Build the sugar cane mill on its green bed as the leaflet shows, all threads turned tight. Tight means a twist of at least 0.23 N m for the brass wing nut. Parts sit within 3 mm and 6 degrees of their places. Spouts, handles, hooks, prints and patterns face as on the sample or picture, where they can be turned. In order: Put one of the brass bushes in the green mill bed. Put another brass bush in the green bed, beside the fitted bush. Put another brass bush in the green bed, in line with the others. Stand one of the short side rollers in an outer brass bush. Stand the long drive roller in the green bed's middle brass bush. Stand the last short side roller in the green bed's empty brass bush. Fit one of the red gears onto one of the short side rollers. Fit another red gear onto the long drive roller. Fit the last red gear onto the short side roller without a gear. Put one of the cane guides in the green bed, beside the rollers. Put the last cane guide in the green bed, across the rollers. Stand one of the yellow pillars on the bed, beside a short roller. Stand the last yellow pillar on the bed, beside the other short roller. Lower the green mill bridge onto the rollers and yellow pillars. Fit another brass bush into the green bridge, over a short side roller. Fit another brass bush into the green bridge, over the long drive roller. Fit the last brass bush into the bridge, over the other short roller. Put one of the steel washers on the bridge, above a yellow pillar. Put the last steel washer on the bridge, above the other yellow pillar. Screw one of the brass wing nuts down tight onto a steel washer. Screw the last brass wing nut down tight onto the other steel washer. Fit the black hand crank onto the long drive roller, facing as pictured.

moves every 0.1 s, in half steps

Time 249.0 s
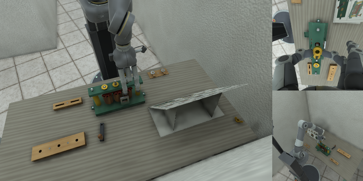C556 R488642366500600501530501405026t500474658i530601674m500523660r470596676e480498430

R496516499
hold
hold
hold
hold
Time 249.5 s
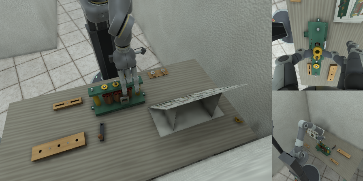C556 R488643366500600501530501405026t500474658i530601674m500523660r470596676e480499429

R500508502t500508496i500500499m500488495r500500499
R500516502t500512494i500501499m500481491r500502499
R500520502502500500500t500514492i500499500m500479489r500501499
R500518500t500515492i500496501m500478488
R500516500i500496502r500499501
